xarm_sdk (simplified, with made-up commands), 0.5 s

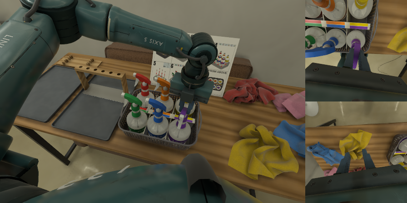R 329 -330 1056, 16 3 -99, -19 98 0, 34. L 424 -7 1005, -1 0 -100, -17 -98 0, 14. Base. Head 15 48. Camera 103 21 1377, 65 17 -74, 26 -97 0
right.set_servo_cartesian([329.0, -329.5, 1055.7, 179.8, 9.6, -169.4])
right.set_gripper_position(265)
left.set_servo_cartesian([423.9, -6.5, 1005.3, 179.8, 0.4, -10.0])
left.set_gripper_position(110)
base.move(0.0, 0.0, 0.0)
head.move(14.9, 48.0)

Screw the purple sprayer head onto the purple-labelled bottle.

right.set_servo_cartesian([331.0, -329.9, 1055.1, 179.8, 9.5, -169.4])
left.set_servo_cartesian([422.7, -8.4, 986.9, 179.3, 0.7, -72.3])
left.set_gripper_position(2)
base.move(0.1, 0.2, 0.0)
